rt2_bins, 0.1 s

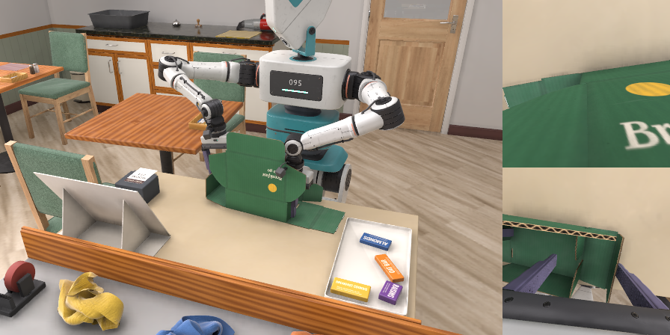R 382 -168 87, 1 20 -98, -2 -98 -20, 120. L 411 95 15, 0 0 -100, -2 -100 0, 2. Base. Camera 1638 511 845, -81 -38 -45, -42 91 -1

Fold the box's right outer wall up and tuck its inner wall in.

0 128 134 127 140 128 128 16 128 128 128 128 128 128 248 128 128 128
